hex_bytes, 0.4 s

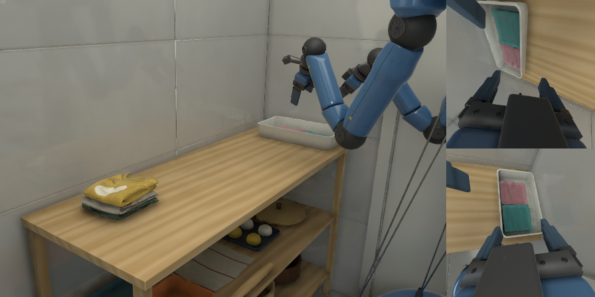R 458 300 1630, -40 70 59, 54 -35 77, 83. L 304 292 1575, -2 81 58, -66 43 -62, 83. Base. Camera 526, 1 31 95, 100 -2 0

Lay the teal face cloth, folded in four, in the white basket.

8268347138138FB7F90098218E36568666FC877002800800800
